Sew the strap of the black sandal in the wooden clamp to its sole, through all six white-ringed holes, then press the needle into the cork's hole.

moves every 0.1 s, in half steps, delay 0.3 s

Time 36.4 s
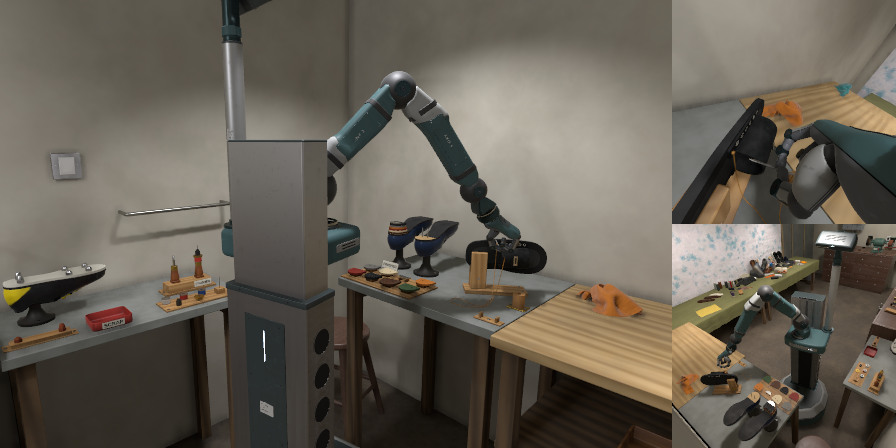C511 R627588568502593537593512464000t518539606i524549607m506545563e542470548

hold
hold
Ri496496497
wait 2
Rt502503499i500496497
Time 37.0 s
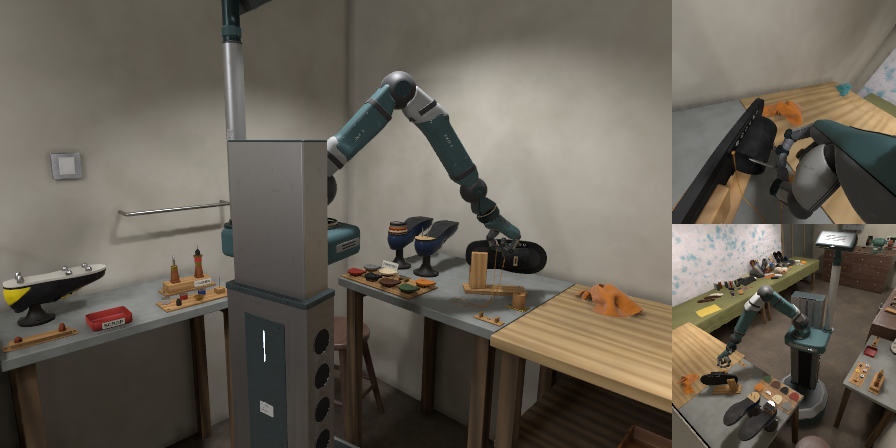C511 R627588568502593537593512464000t518539606i523550607m506545563e542470548

hold
hold
hold
hold
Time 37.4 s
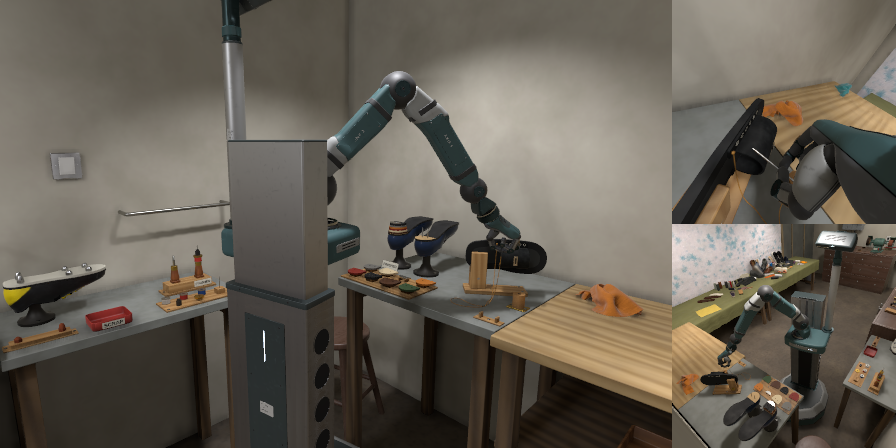C511 R627588568502593537593512464000t517539606i519551608m506545563e542470548

hold
hold
hold
hold
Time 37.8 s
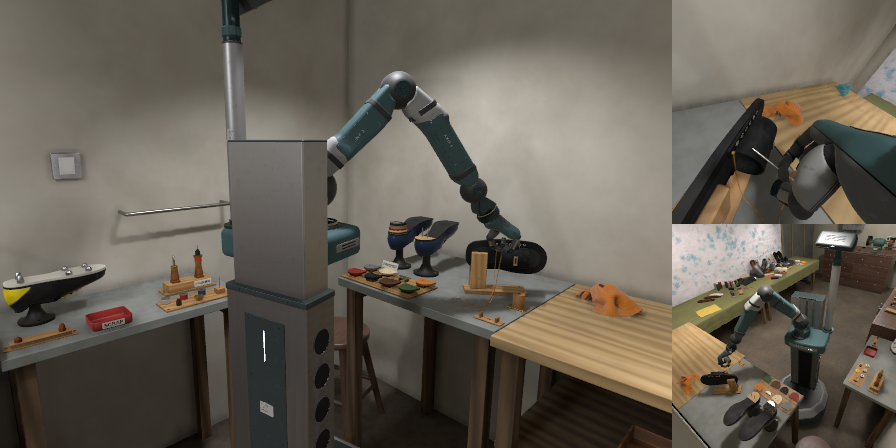C511 R627588568502593537593512464000t517539606i519551608m506545563e542470548

hold
hold
hold
hold
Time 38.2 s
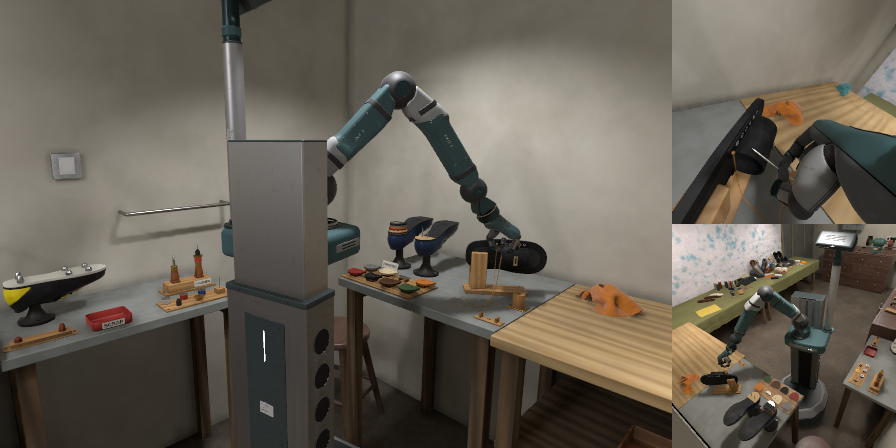C511 R627588568502593537593512464000t517539606i519551608m506545563e542470548

hold
hold
hold
R500500500499498502500
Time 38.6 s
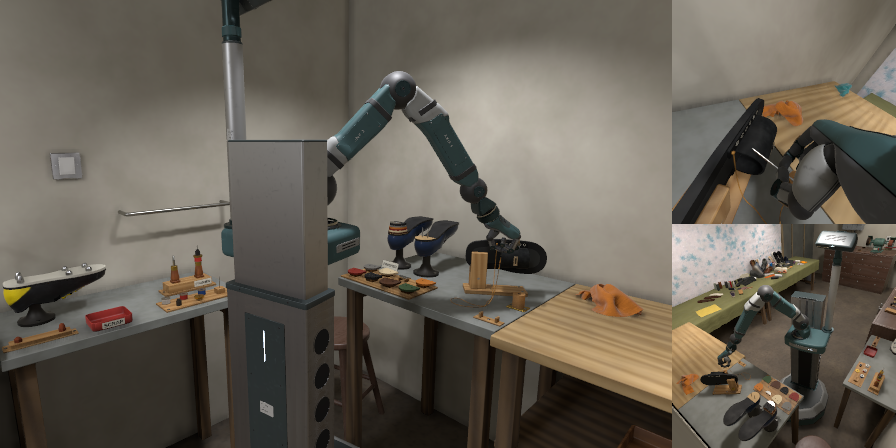C511 R627588568502593537593512464000t518539606i519551608m506545563e542470548

R502498501497496505500
R503498502495494508500
R508498503492490516500
R511498505490486522500
R513498506488482526500
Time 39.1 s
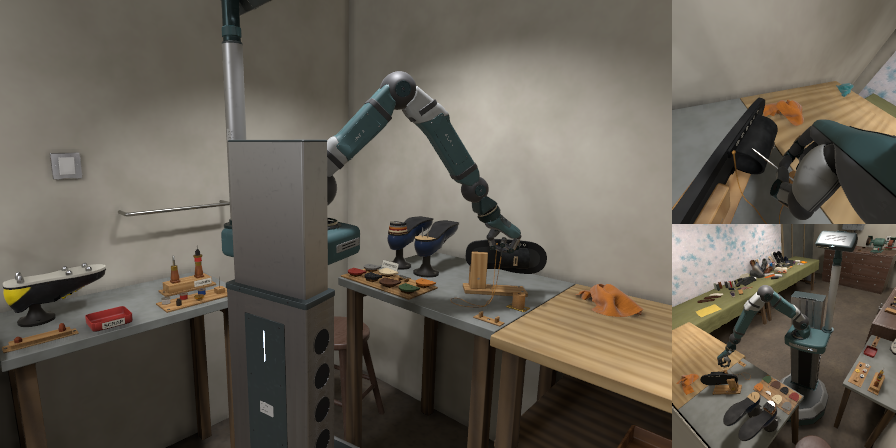C511 R628588568498594535593515466000t518539606i519551608m506545563e542470548

R515498507487480527500
R512498508490482527500
R510498506492484523500
R508498505494486517500
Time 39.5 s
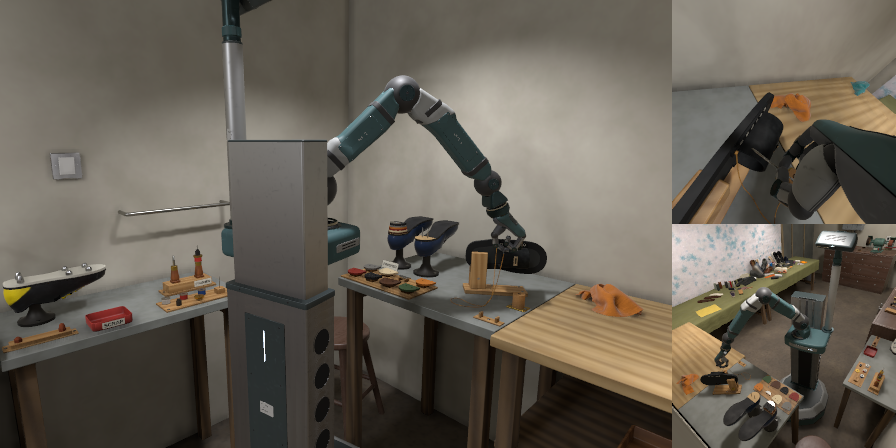C511 R629588568478594526593528475000t518539606i519551608m506545563e546474549

R505500503496490514500
R503500502
hold
hold
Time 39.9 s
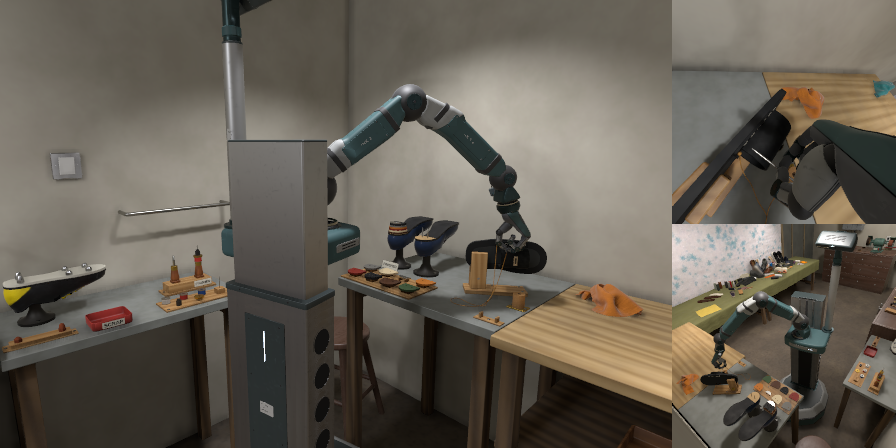C511 R630587569463591518590540483000t518539606i519551608m506545563e550479550

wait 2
R501500506
R502500511500502500500
R501500513
R502500511500502500500
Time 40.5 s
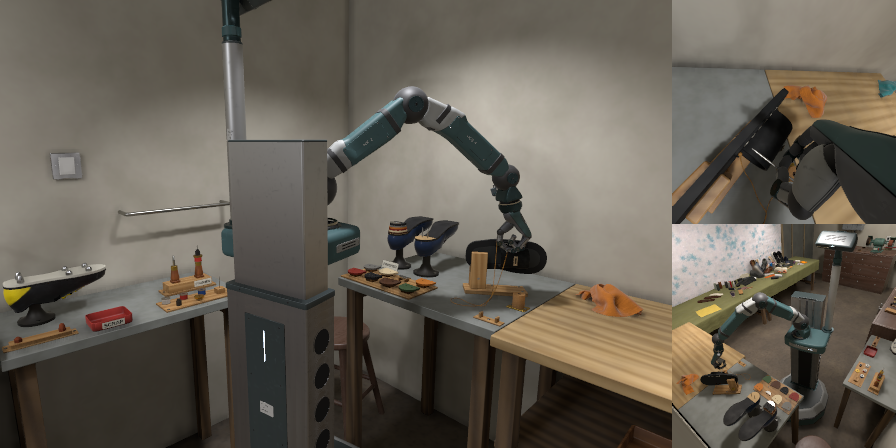C511 R631587569462591518590541483000t518539606i519551608m506545563e551479550

R503500509
R503500509500500500500
R500500507
hold
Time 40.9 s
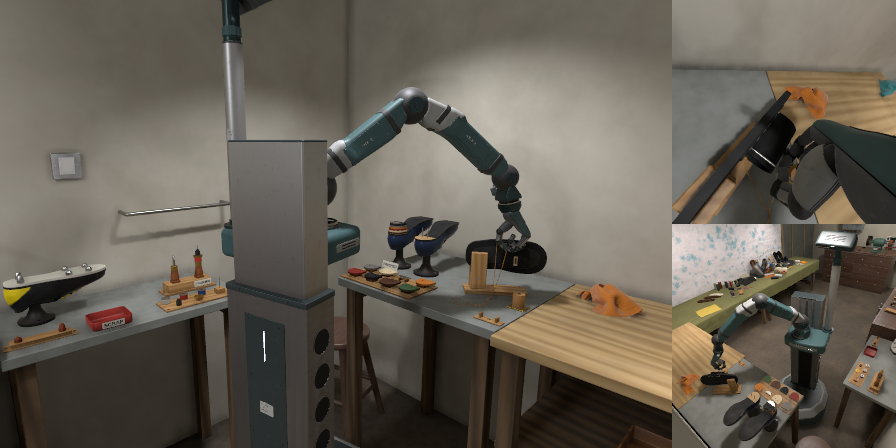C511 R631587572462591519589541482000t518539606i519551608m506545563e551480551

hold
hold
hold
hold
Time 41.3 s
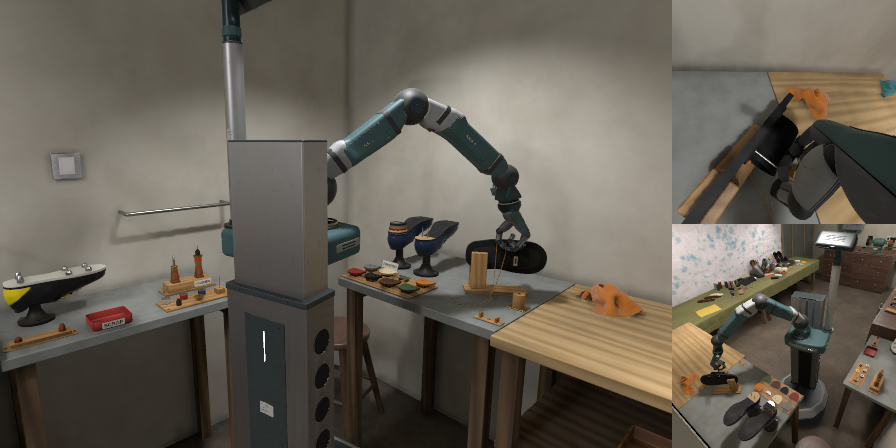C511 R631587573462591519589541482000t518539606i519551608m506545563e551480552

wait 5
Rt501502500i501496497m500500501
hold
R501498503500500496500
R501498506503500492500
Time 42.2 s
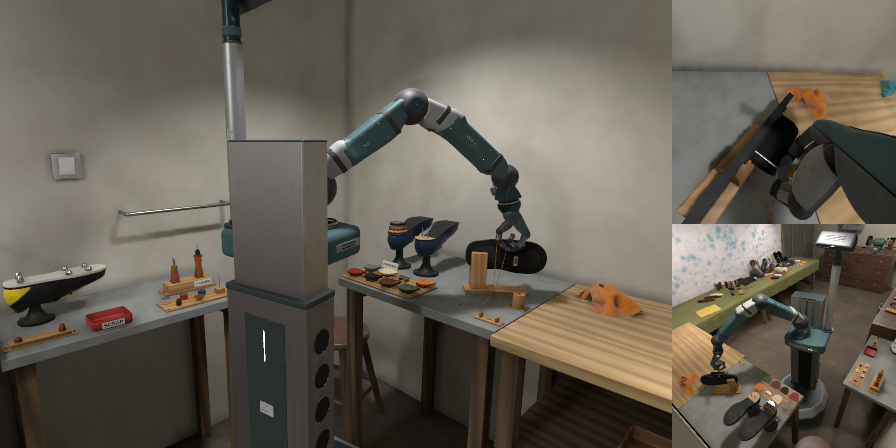C511 R631587573462591519589541482000t518539606i519551608m506545563e551480552

R501496513503500488500
R503496518505500482500
R504496524505498477500
R503498525504498479500
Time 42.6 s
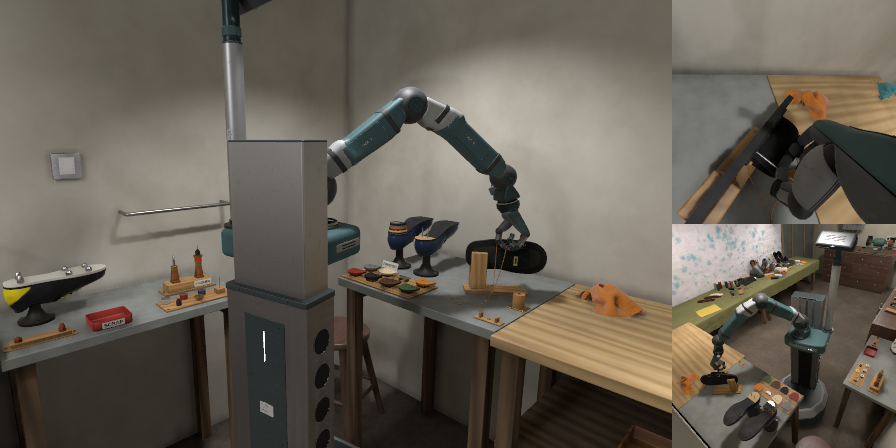C511 R632587574467592520591537483000t518539606i519551608m506545563e550479552

R503498525505498482500
R503500521504498486500
R502500515504498491500
hold
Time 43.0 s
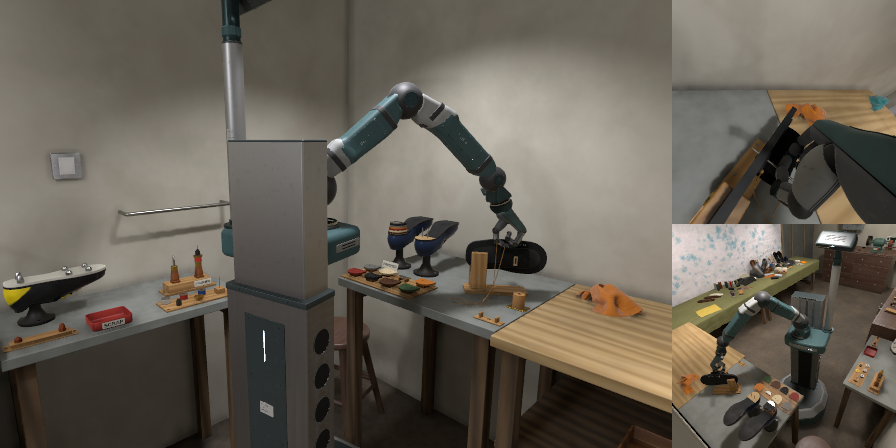C511 R633587579480595523596524485000t518539606i519551608m506545563e547476553

R499500502501500498500
hold
R500500500
hold
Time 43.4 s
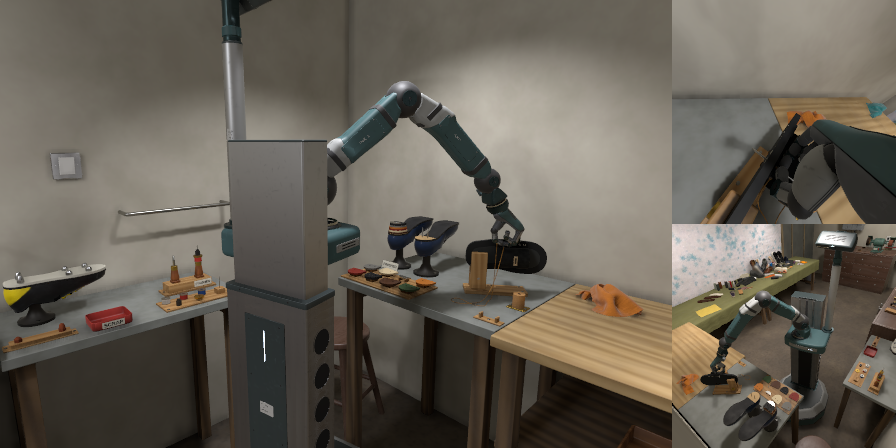C511 R633587581484596524597519486000t518539606i519551608m506545563e546475554

hold
Rt500501499i500498498
Rt500499500i500499500
Rt500498500i500502500
Rt500496500i499505500
Rt500494501i499510500m500500502
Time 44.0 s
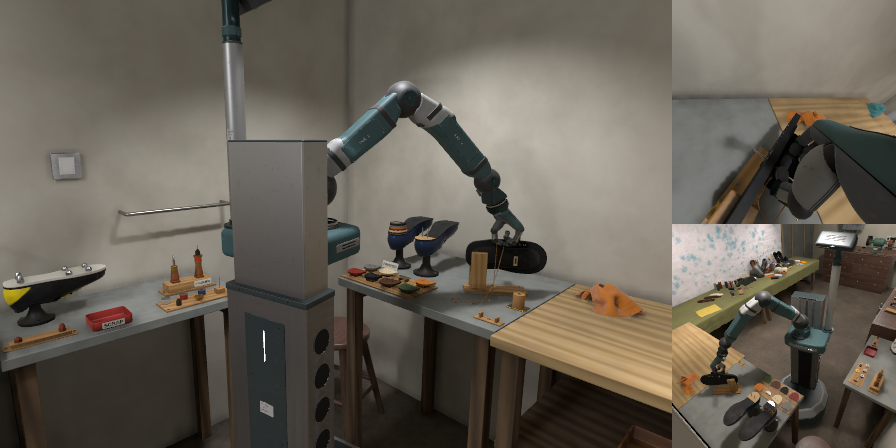C511 R633587581484596524597519486000t518539606i519551608m506545563e546475554

Rt500496500m500499505
Rm500500506
Rm500500506
R499500497499498497500m500500506
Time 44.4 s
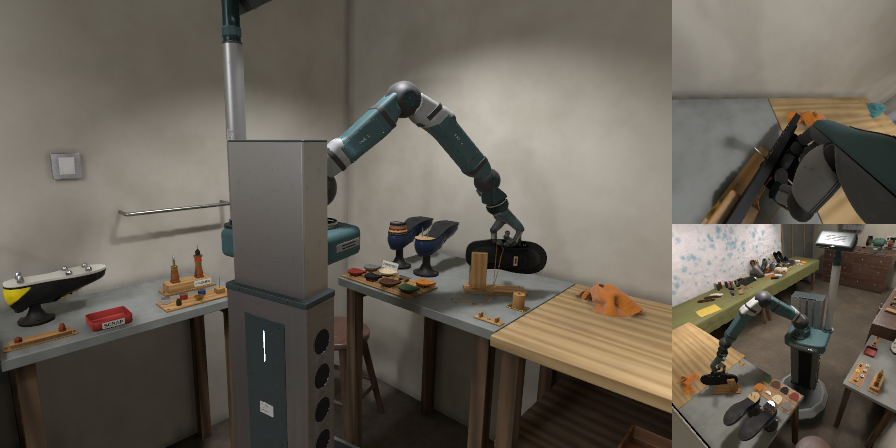C511 R633587581484596524597519486002t518534607i518558608m506544565e546475554

R498500492499496494500m500500502
R496500488498496489500m500500502
R495498485499494487500
R496502488498494489500
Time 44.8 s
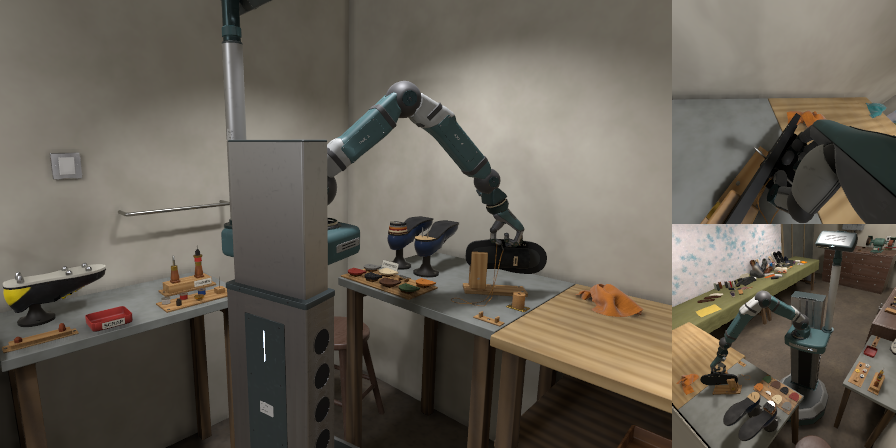C511 R633587581485596523597518486004t518533606i518561608m506544573e546475554

R498508492
R499510497m500500501
hold
R500502500
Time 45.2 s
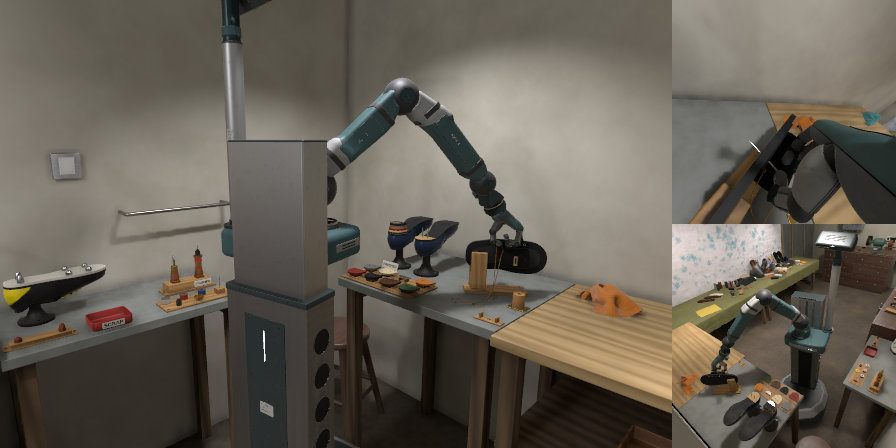C511 R633587578492597522599511490005t518533606i518561608m507544574e545474553

R500502500
hold
hold
Rt500505500i500496500
hold
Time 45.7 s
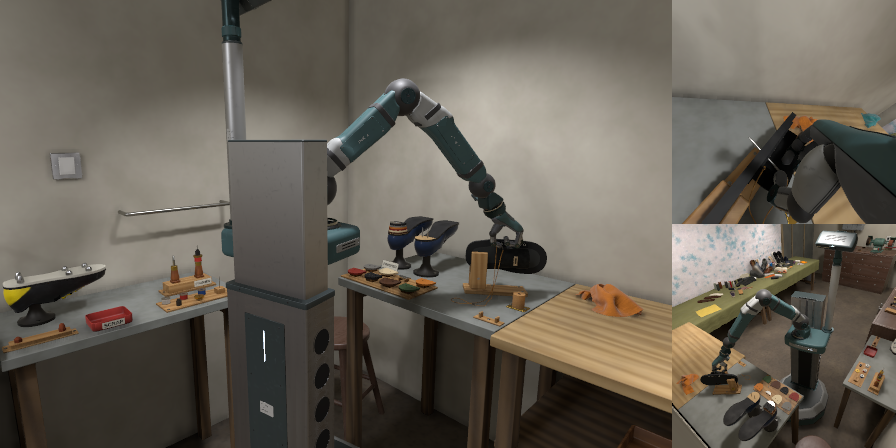C511 R633588578492597522599510490004t518533606i518561607m507544574e545474553

Ri501495500
Ri501496500
Ri501496500
Rt500496500i500496500
Rt500498500i499500500
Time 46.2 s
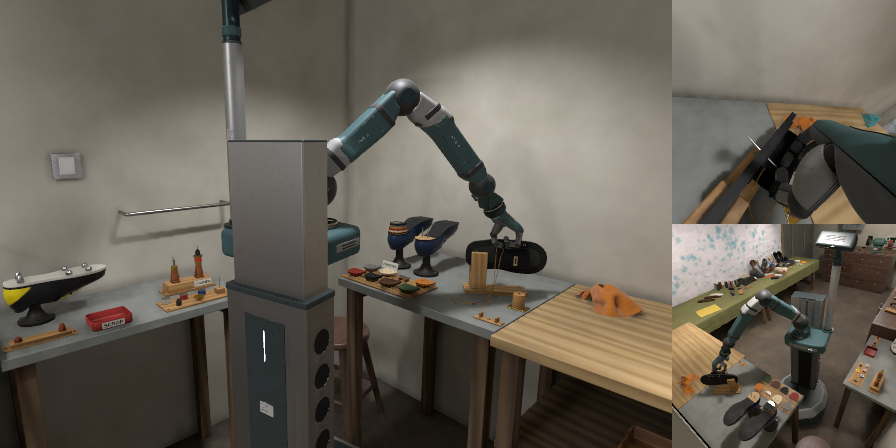C511 R633588578492597522599510490000t518538606i519556608m507544574e545474553

Rt500502499i500498499m500500498
R500498500t500505498i500497498m500500497
R500492500m500500497
R500490504t500503499i500497499m500500497
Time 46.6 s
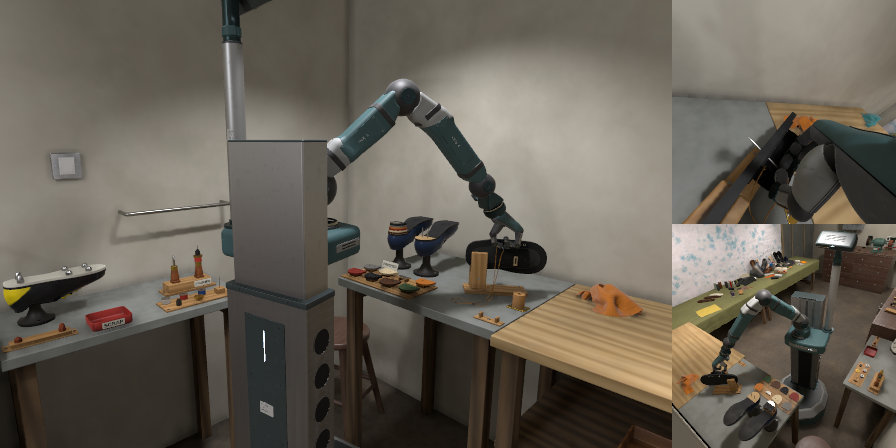C511 R633588578492597522599511490000t518536606i519553607m507544574e545474553

R502492508502500501500t500501500i500499500m500500497
R504496512501500503500i500500501m500500497
R503498514501502506500t500501500m500500497
R502498511501502506500i500499500
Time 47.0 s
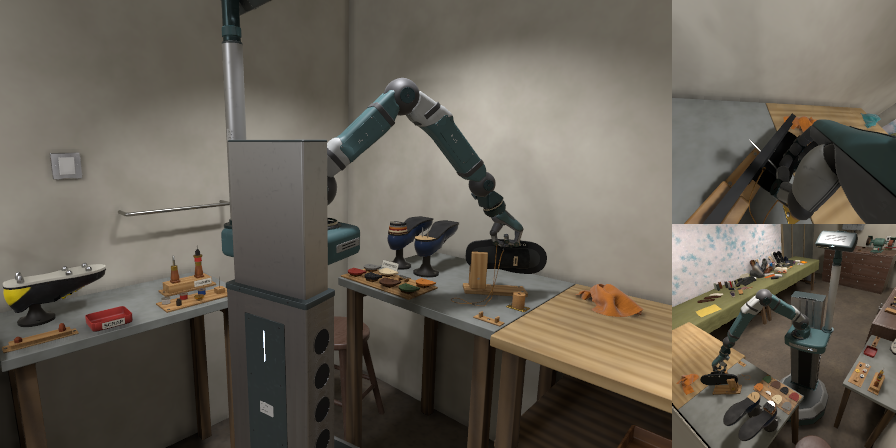C511 R633587579492597522599511490000t518539605i519551607m507544570e545474553

hold
R501500503m500500501
hold
hold
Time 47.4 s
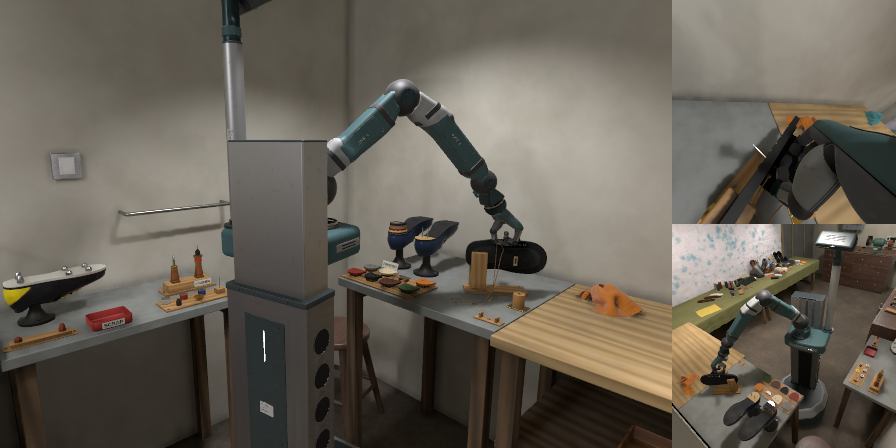C511 R633586581489597522598514489000t518539606i519551607m507544567e545474554

hold
Rt500501500
Rt500498500i500504500m499500502
Rt500495501i499508500
Rt500494501i499509500m500500502
Rm500500502
Rt500498500m500500502
R499500494499500497500m500500502
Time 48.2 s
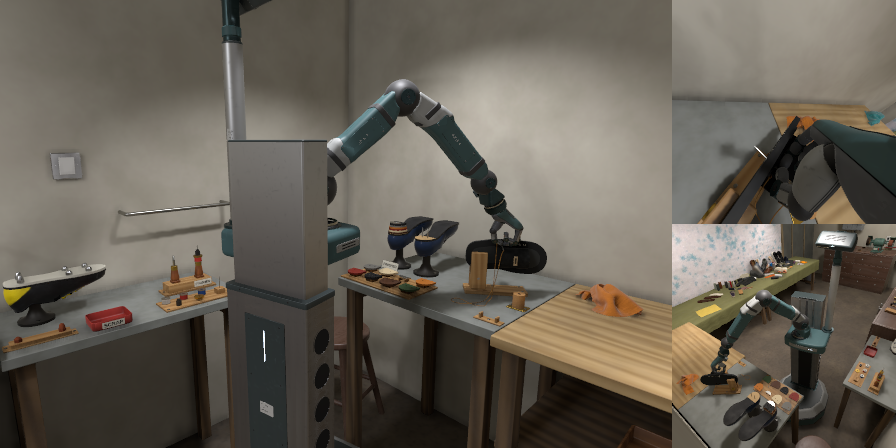C511 R633586581489597523598514489000t518536606i519557607m506544570e545474554

R497502486499498494500m500500502
R495504482499498494500m500500502
R496510488m500500502
R499512494499500497500
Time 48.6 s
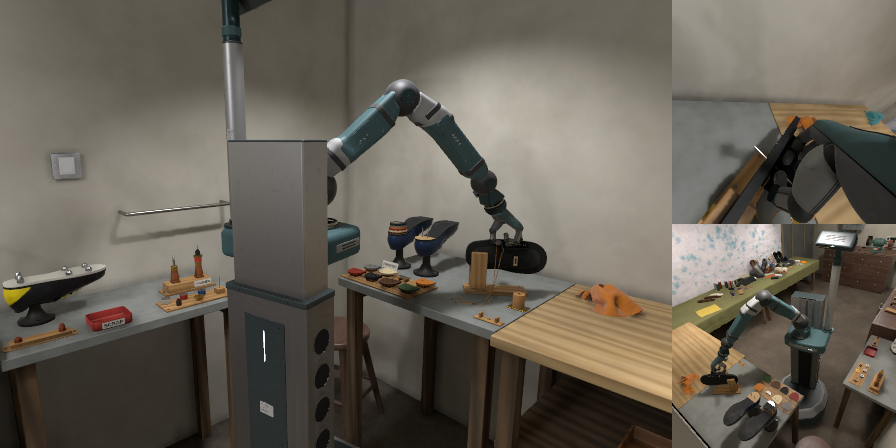C511 R633586580490597522599513489004t518533606i518561607m506544572e545474553

hold
hold
Ri499500501
hold
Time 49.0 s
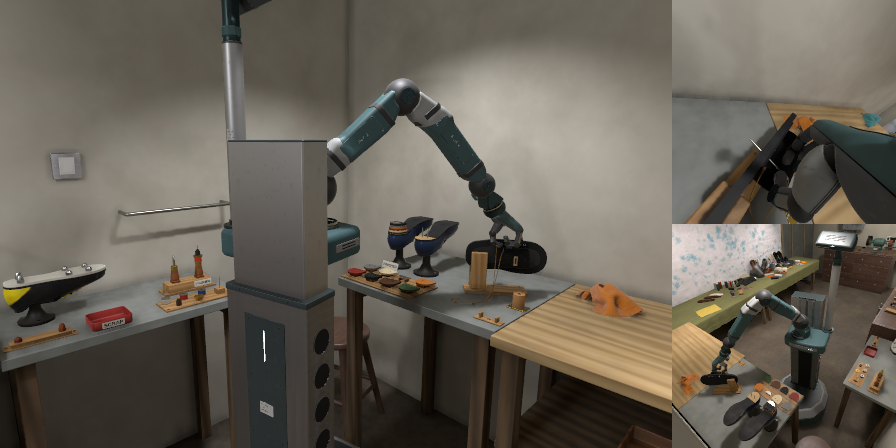C511 R633588578493597522599510490004t518533606i518561607m506544574e545474553

hold
Rt500505500i500496501
hold
Ri501495500
Ri501495500
R499504502i501495500
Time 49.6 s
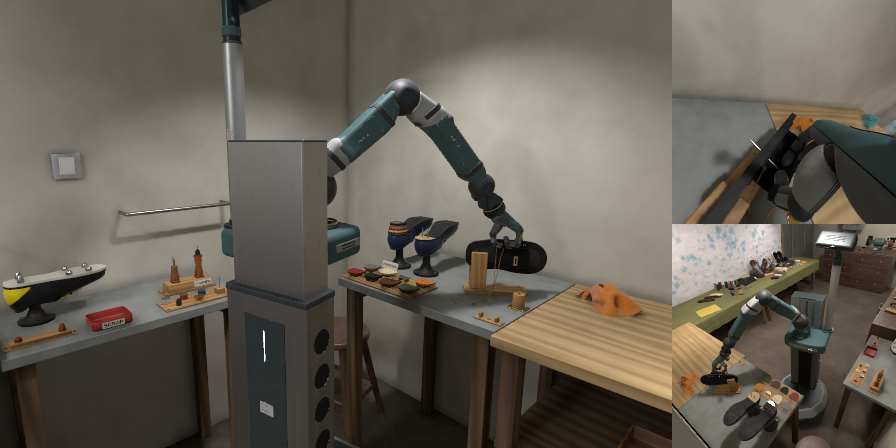C511 R633588578493597522599509490000t518536606i518558608m506544574e545474553

Rt500501500i500495500
Rt500502500
Rt500504500
Rt500502500i500500501
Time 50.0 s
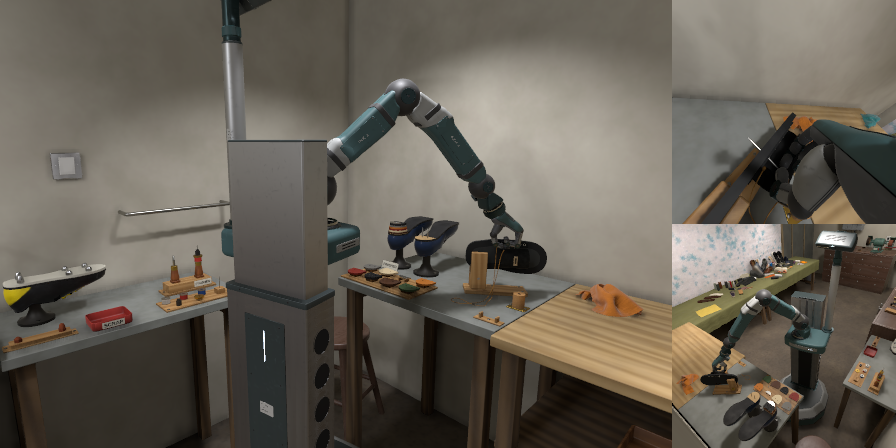C511 R633588578493597522599510490000t518538606i519553608m506544574e545474553

Rt500501498i500498499m500500499
Rt501503497i501496497m500500497
Rt501505497i501494497
Rm500500497
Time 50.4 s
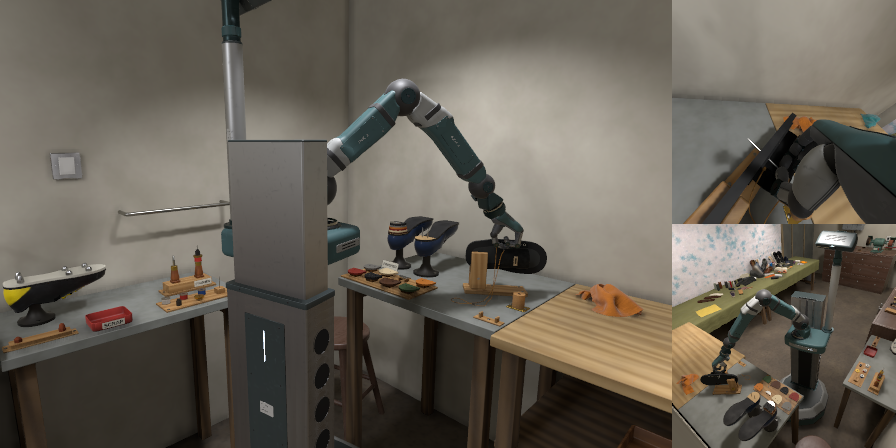C511 R633588578493597522599510490000t517539607i519552608m506544574e545474553

Ri501495498m500500497
Rm500500497
Rm500500497
hold
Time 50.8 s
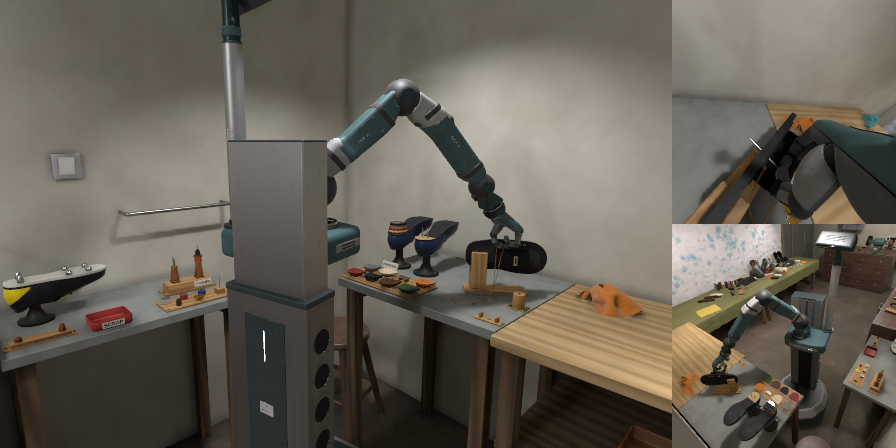C511 R633588578493597522599510490000t518539606i519551607m506544570e545474553

Rm500500497
R500498500
R499494502m500500497
R500490504m500501498
R502490508501500503500t500503498i500497498
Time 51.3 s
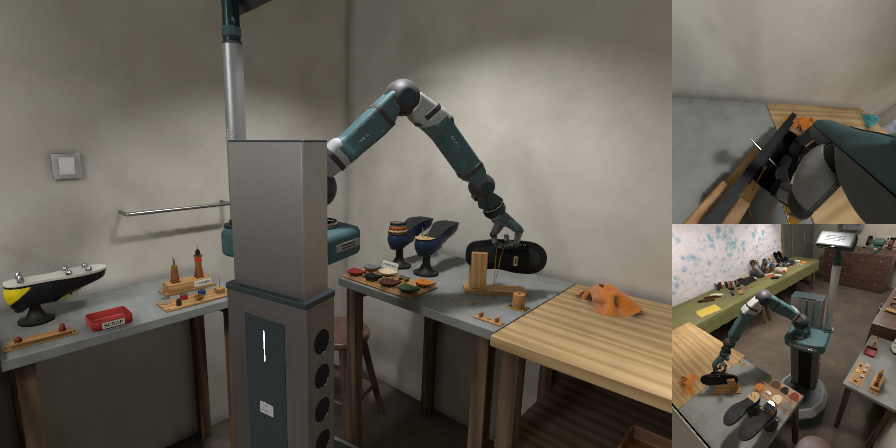C511 R633588578493597522599510490000t518539606i519551608m507544566e545474553

R505492510501500506500t500502499i500498499m500500501
R506496513501502506500
R502498511m500500502
R500500507501500503500
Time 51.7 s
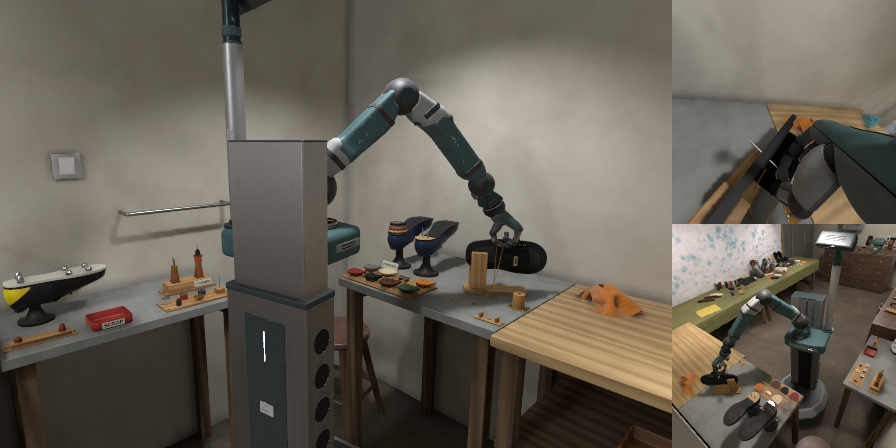C511 R633587579491597522599511490000t518539607i519551608m507545564e545474553

hold
Rm500500501
hold
hold
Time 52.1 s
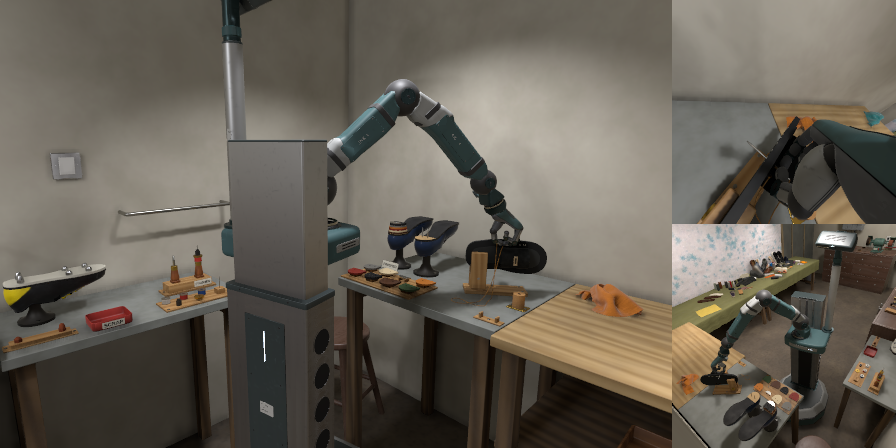C511 R633586581489597522598514490000t518539607i519551608m507544566e545474554

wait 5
Rt500502499
Rt500501500i500499500
Rt500499500i500501500
Rt500494500i499509500m500500502
Ri499510500m500499503
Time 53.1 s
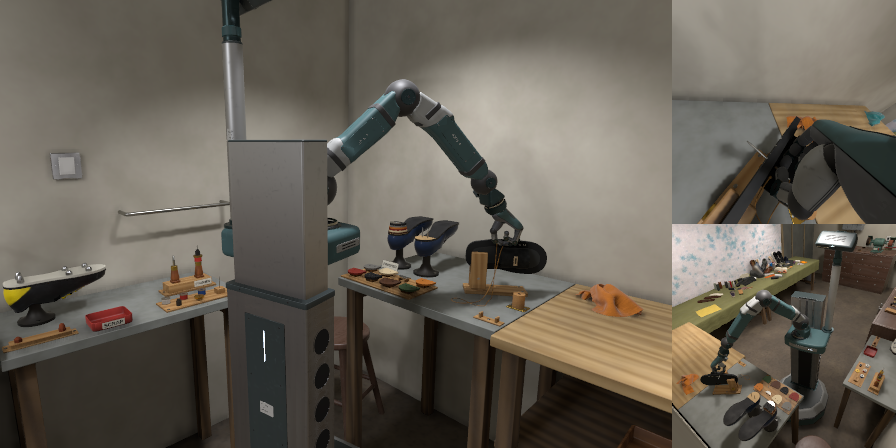C511 R633586581489597522598514490000t518538607i519551608m507544566e545474554

Rm500499505
Rm500500505
hold
R500496500m500500502
